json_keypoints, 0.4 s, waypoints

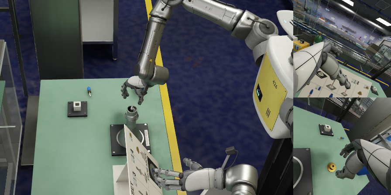R 575 -322 87, 0 0 -100, 71 -71 0, 58, tips 13 14 134, 26 87 136, 7 87 135, -11 44 71. L 535 277 395, 46 -77 -44, -88 -46 -12, 104, tips 9 10 133, 25 -112 135, 6 -113 135, -11 -113 131. Base. Camera 817 1113 1595, -15 -68 -72, -99 14 7
{"right": {"points": [574.5, -322.0, 206.8, 547.2, -295.0, 86.7, 602.1, -349.8, 86.9], "thumb": [12.6, 13.7, 133.6], "index": [25.6, 87.4, 135.6], "middle": [6.7, 87.4, 135.4], "ring": [-11.0, 43.6, 71.5]}, "left": {"points": [479.2, 368.9, 447.8, 480.6, 248.0, 387.7, 589.3, 305.3, 402.4], "thumb": [8.8, 9.9, 133.1], "index": [24.9, -112.5, 134.8], "middle": [6.5, -112.5, 135.3], "ring": [-11.4, -113.2, 131.3]}, "base": [0.0, 0.0, 0.000]}

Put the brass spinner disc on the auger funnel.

{"right": {"points": [577.6, -321.6, 173.3, 553.5, -298.1, 53.2, 601.7, -345.9, 53.4], "thumb": [13.7, 19.9, 134.1], "index": [25.6, 81.0, 135.6], "middle": [6.7, 81.0, 135.4], "ring": [-11.0, 43.5, 71.1]}, "left": {"points": [479.7, 369.0, 447.5, 481.1, 248.1, 387.5, 589.8, 305.3, 402.1]}}
